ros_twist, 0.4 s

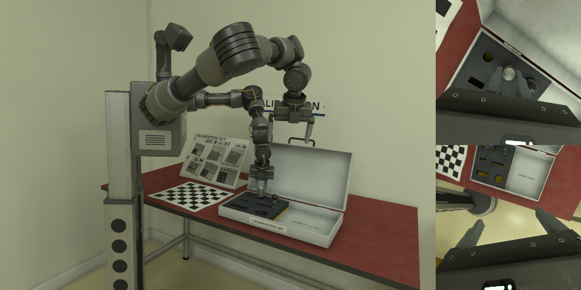R 499 -275 401, 3 34 -94, 100 -9 0, 110. L 495 107 94, 8 30 -95, 97 -23 0, 26. Base. Camera 231 -1227 553, 4 98 -19, 100 -3 3

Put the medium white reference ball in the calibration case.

right_twist: {linear: {x: 0.000, y: 0.000, z: 0.000}, angular: {x: 0.00, y: 0.00, z: 0.00}}
right_gripper: {position: 0.110}
left_twist: {linear: {x: 0.002, y: -0.001, z: -0.057}, angular: {x: 0.00, y: 0.00, z: 0.00}}
left_gripper: {position: 0.017}
cmd_vel: {linear: {x: 0.000, y: 0.000}, angular: {z: 0.000}}
